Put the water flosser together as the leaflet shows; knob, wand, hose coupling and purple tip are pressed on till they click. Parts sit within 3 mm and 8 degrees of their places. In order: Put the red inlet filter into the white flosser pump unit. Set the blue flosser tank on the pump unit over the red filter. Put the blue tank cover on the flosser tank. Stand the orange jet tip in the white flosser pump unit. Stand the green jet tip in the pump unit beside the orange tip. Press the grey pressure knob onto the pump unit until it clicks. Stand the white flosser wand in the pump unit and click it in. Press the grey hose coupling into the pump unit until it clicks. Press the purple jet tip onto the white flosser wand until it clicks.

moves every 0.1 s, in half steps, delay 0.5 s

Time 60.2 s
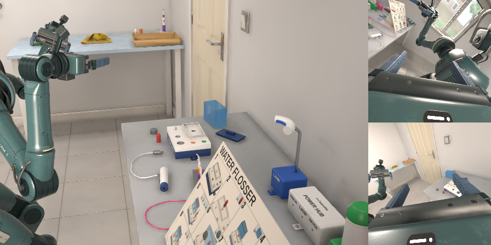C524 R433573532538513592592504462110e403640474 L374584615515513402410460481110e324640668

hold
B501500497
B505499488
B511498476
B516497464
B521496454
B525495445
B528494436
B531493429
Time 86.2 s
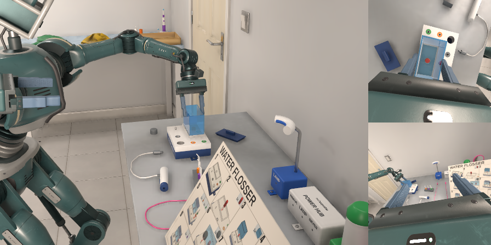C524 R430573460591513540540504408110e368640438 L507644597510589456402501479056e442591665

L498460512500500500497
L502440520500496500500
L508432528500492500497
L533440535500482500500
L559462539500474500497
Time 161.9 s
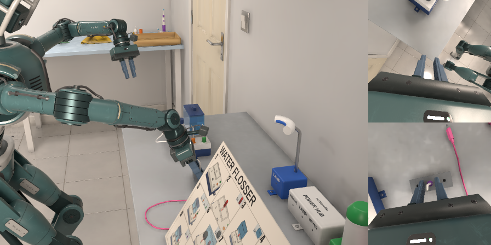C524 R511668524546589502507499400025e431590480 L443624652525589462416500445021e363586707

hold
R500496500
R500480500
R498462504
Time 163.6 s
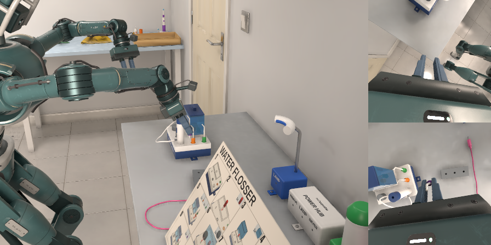C524 R503640550546589506515498401012e432577487 L443624652525589462416500445021e363586707

R493512524502498500500
R496514508
R498506502
R500500500
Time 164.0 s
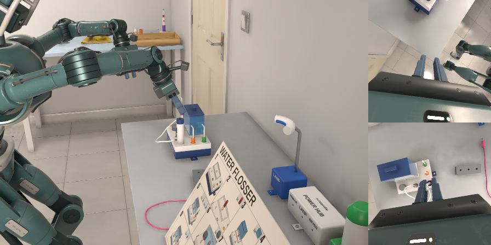C524 R497630570545589508521498402012e435570501 L443624652525589462416500445021e363586707

hold
hold
hold
R500502498
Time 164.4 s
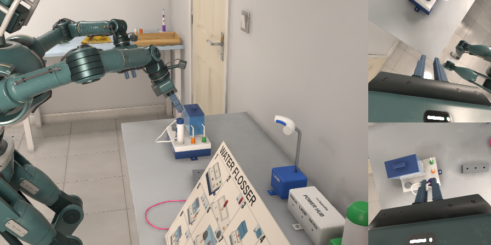C524 R496631573545589509521499402012e436570503 L443624652525589462416500445021e363586707

R502506498500502500500
R502510496500504500500
R502512496
R500512496500502502500
R500512498
R500512500
R500512500
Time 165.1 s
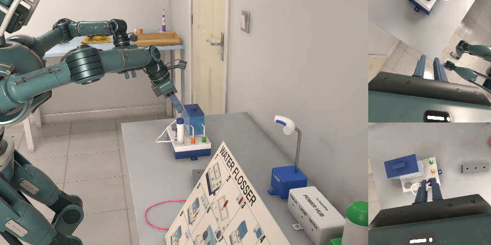C524 R496632573545589509521499402012e436571502 L443624652525589462416500445021e363586707

R500512500
R500514500
R500518500500500500500
R502518498
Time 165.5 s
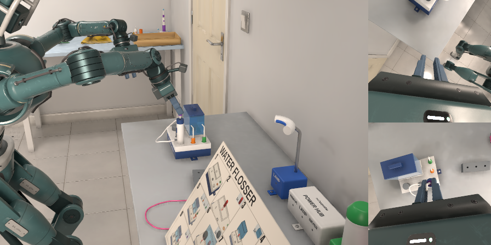C524 R496634572545589508519499402012e436572502 L443624652525589462416500445021e363586707

R502522498
R502526498
R502528498
R502530498
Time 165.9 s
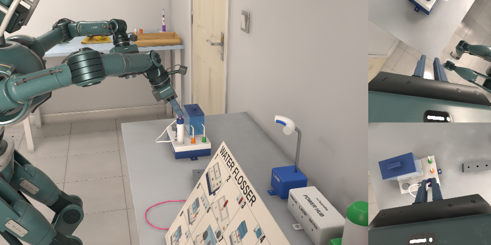C524 R496636572545589508519499402012e437572502 L443624652525589462416500445021e363586707

R502530498
R502536498
R502540498
R502546498
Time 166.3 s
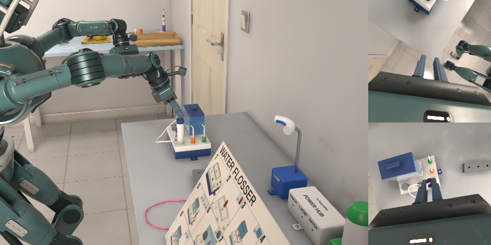C524 R496637572546588509519500402011e437573502 L443624652525589462416500445021e363586707

R502550498
R502556498
R502560498
R502562498
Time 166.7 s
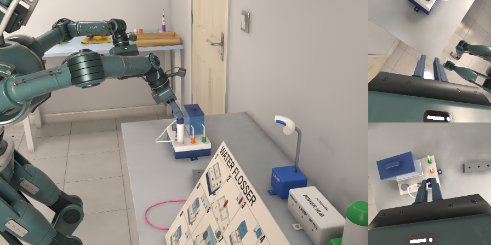C524 R496638572547588509519499402011e437573502 L443624652525589462416500445021e363586707

R506506500500500500500 L506504500
hold
R506506502500500502500
hold
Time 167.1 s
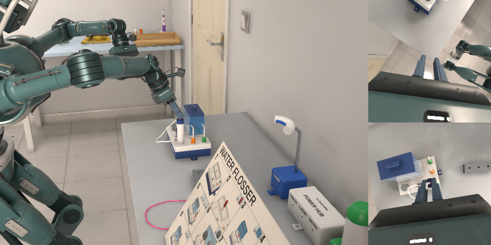C524 R496638572549587509519499402012e437574502 L442624652526589462416500445021e363586707

hold
hold
R506502500
R506498500
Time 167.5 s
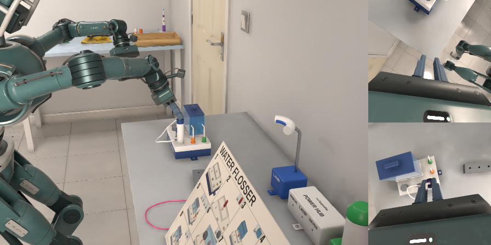C524 R496639572548587509519499402012e437574502 L443625652525589462416500445021e363586707

hold
hold
R506496500
R506494500
hold
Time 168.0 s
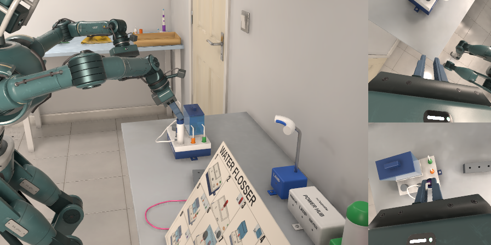C524 R496639572548587509519499402012e437574502 L443624652525589462416500445021e363586707

hold
R500500500500500500500
hold
hold
hold
R500500500500500500511
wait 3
R500492500
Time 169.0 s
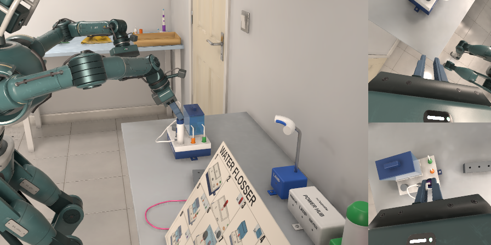C524 R496639572547588509519499402012e437574502 L443624652525589462416500445021e363586707

R496472498502500498500
R490454497
R484448497
R482446497
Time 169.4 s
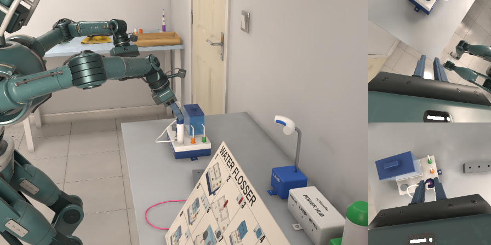C524 R496639572547588509519499402023e437574502 L443624652525589462416500445021e363586707

R482448497
R482448497
R480446497
R470448492498500500525
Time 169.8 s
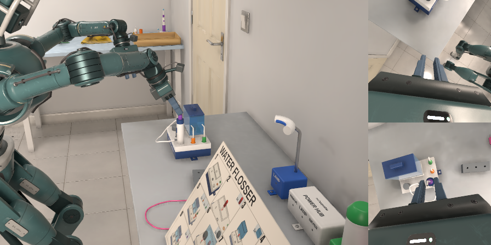C524 R494630572548587509519500402023e435570500 L443624652525589462416500445021e363586707

R451458482e475470473
R441468477
R449480479
R465488486
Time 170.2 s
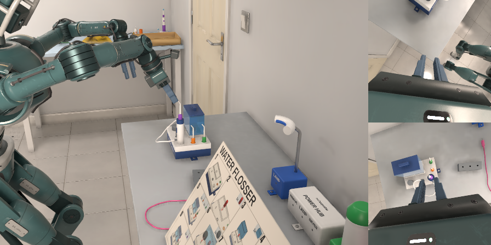C524 R491620571548587509519500402023e433567498 L443624652525589462416500445021e363586707

R484496495
R494500498500500500500
hold
hold
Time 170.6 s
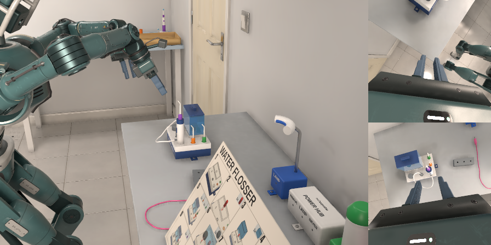C524 R481612568548587509519499402047e429561493 L443624652525589462416500445021e363586707

hold
hold
hold
hold
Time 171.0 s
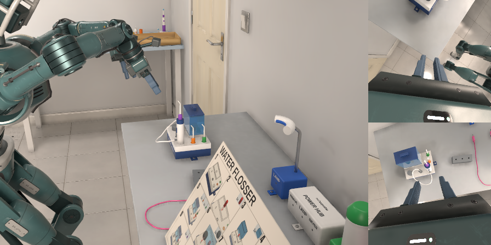C524 R477611567548587509519499402048e427561490 L443624652525589462416500445021e363586707

hold
hold
hold
hold
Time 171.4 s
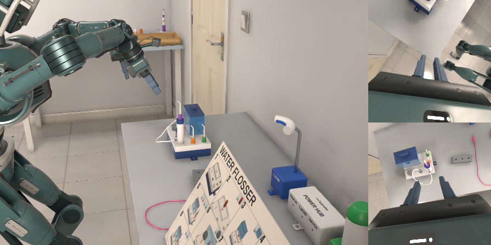C524 R477611566548587509519499402048e427561490 L443624652525589462416500445021e363586707

hold
hold
